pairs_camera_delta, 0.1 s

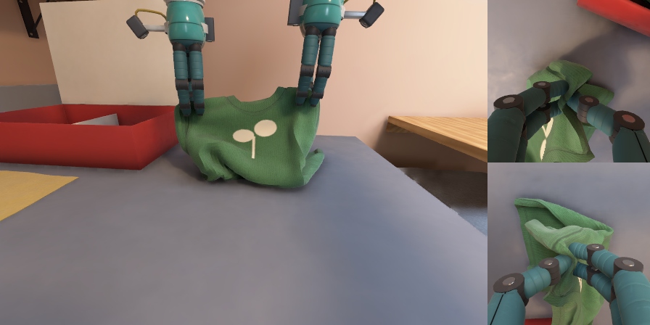R 106 -111 359, -6 92 38, -13 37 -92, 0, tips 0 -5 142, 12 8 145, -12 8 145. L -88 -98 375, 0 93 38, -17 -37 91, 0, tips 0 5 142, 12 -8 145, -12 -8 145. Base. Head 8 22. Camera 967, 0 -93 -37

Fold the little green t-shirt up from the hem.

R: position x=-2 y=-7 z=-30 rotation rx=-0.4 ry=+0.0 rz=+0.0 thumb thumb_x=+0 thumb_y=+15 thumb_z=-8 index index_x=+0 index_y=-13 index_z=-6 middle middle_x=+0 middle_y=-13 middle_z=-6 | L: position x=-4 y=-7 z=-20 rotation rx=-0.5 ry=+5.1 rz=+2.1 thumb thumb_x=+0 thumb_y=-15 thumb_z=-8 index index_x=+0 index_y=+13 index_z=-7 middle middle_x=+0 middle_y=+13 middle_z=-6 | base forward=+0 left=+0 turn_left=+0.0
